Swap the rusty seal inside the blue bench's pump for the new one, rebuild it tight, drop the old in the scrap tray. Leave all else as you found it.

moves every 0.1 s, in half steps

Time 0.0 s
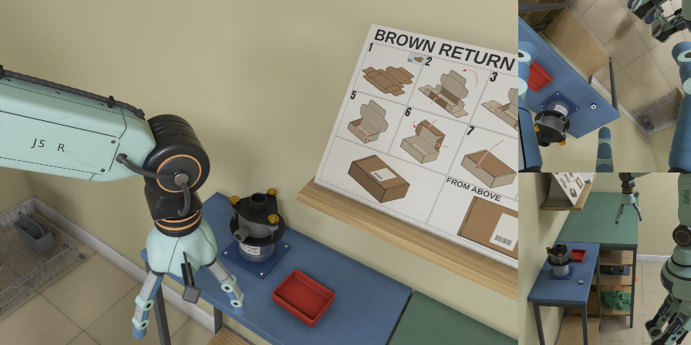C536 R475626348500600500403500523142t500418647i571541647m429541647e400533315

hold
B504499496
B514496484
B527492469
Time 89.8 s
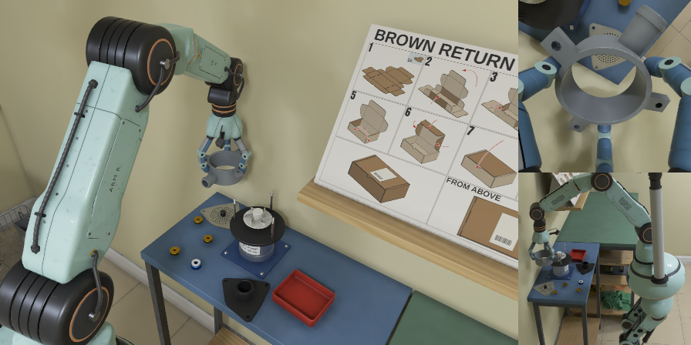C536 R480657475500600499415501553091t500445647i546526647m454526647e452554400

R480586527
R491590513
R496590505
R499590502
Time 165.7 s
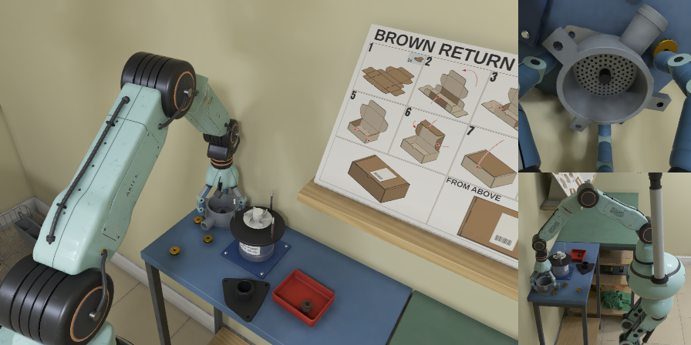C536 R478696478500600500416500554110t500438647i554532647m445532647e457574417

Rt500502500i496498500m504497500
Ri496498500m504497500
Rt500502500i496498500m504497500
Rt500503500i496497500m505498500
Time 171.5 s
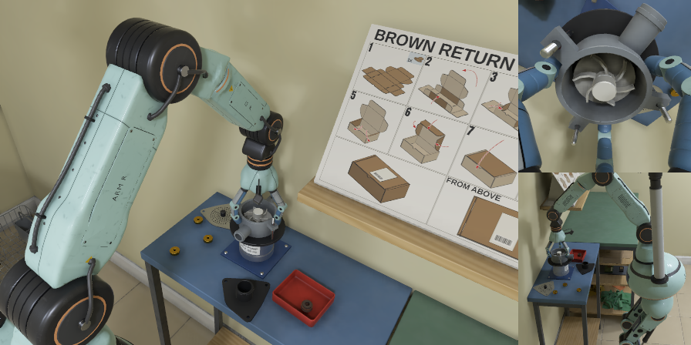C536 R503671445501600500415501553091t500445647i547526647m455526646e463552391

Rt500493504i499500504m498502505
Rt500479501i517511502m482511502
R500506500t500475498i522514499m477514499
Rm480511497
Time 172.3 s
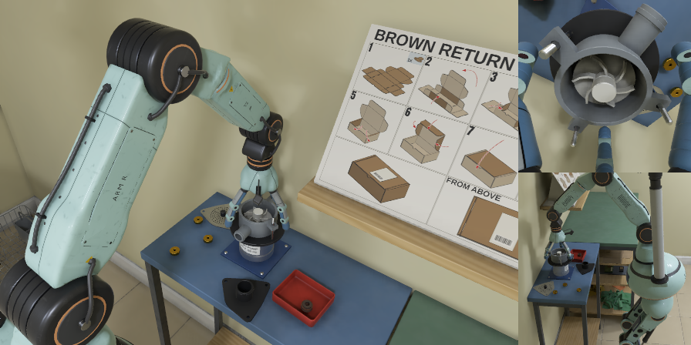C536 R503672445501600499415501553142t500419647i570540647m430541647e463552391

R500494500t500510500i491495500m509495500
R500480500t500512500i490494500m510494500
R500460500t500511499i490495499m509495499
R499438502t500507499i491495499m508495499
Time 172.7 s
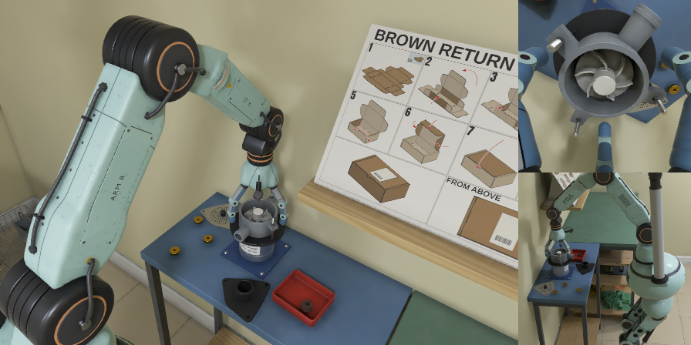C536 R503669445501600499415501553126t500429647i562535647m439536647e461551389

R491436509500504500500t500506500i490495500m509495500
R478456526500514500500t500505500i489494500m510494500
R462484549499526502500t500506500i489494500m510494500
R447510573499536502500t500507500i490494500m510494500
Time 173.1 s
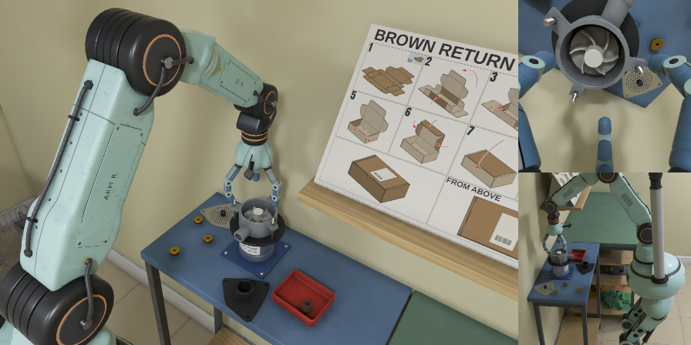C536 R498658451501600499421501562102t500437647i548528647m450529647e458549389

R436526587502544501500t500508500i490494500m510494500
R429540594503550500500t500508500i490494500m510494500
R432556586503548500500t500508500i490494500m510494500
R444580573502538501500t500509500i490494500m510494500
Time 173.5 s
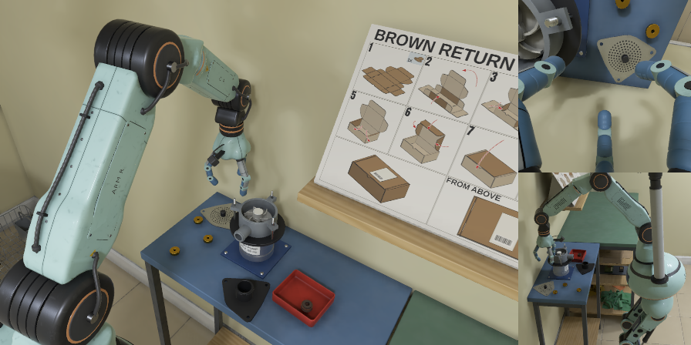C536 R484666470501600499448501585077t500447647i537522647m462522647e455557402

R460596555502526501500t500509500i490494500m511494500
R476600532t500511500i490494500m511494500
R491586513t500512500i490494500m511494500
R498560503t500512500i496497500m505497500
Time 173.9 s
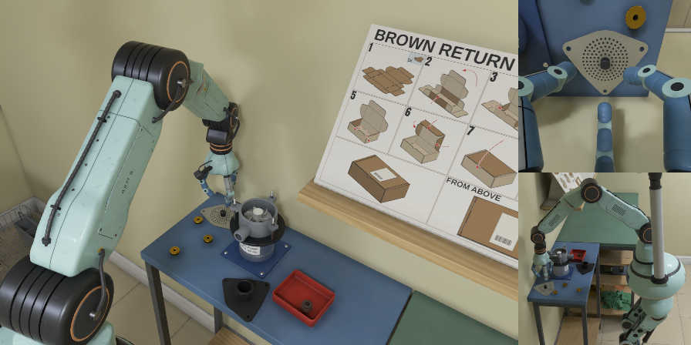C536 R478686478500600499458501591050t500460647i525515647m474515647e456569414

R500532500t500513500i496498500m504498500
Rt500506499i496498498m505497498
Rt500515494i479488490m521488490
Rt500503499i497498499m504498499
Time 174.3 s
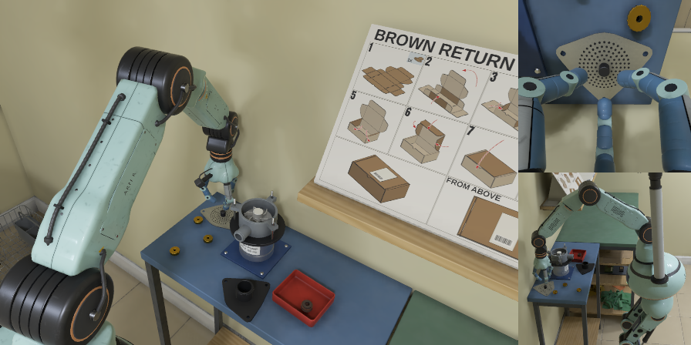C536 R478690478500600500458500591029t500473645i517510644m483510645e456571415

Rt500515495i485491492m515491492
R502504501t500495503i508504504m492504504
R502514501t500497503i509506504m490506504
R502528501i512507506
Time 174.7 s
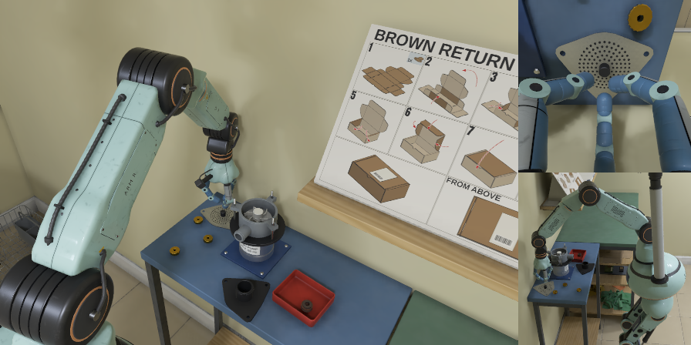C536 R478692478500600500458500591023t500476645i515508644m485508644e457571415

R502544501
R500548500
R500536500
R500520500
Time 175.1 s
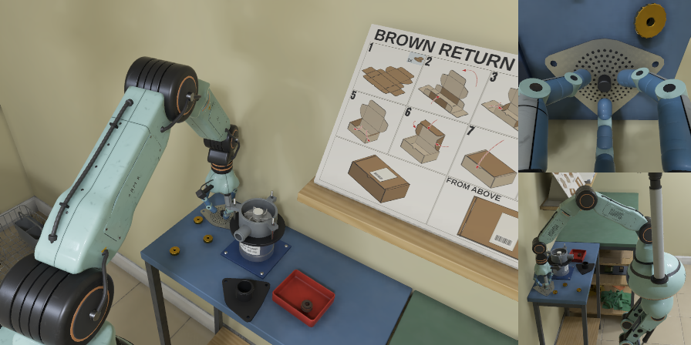C536 R478701478500600500458500591034t500475647i521512647m479513646e458577419

R500508500
hold
hold
R500500500t500506500i495497500m504497500
hold
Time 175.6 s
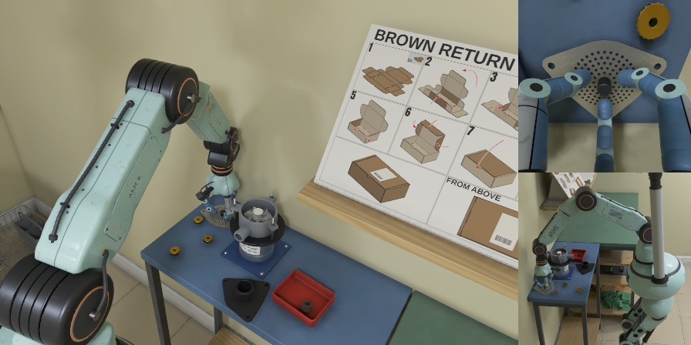C536 R478702478500600500458500591032t500476647i521512647m479512647e458577419

Rt500506500i495497500m504497500
Rt500506500i495497500m504498500
Rt500506500i495497500m504498500
Rt500506500i495497500m504498500
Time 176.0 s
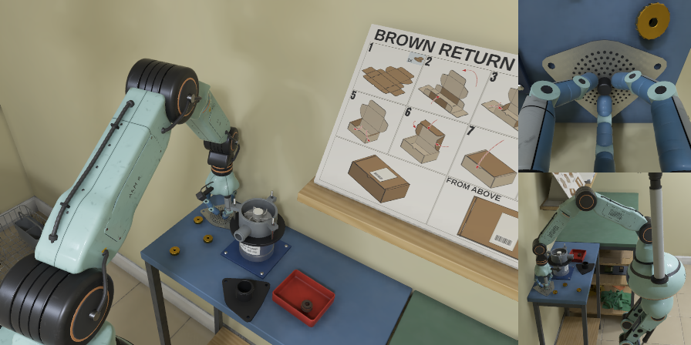C536 R478702478500600500458500591020t500483647i515509647m483509647e458577419

Rt500506500i495497500m505498500
Rt500501499i499499499m504498500
Rt500502499i498499499m501499500
Rt500508496i490494495m507495496
Rt500514494i484491491m513492492
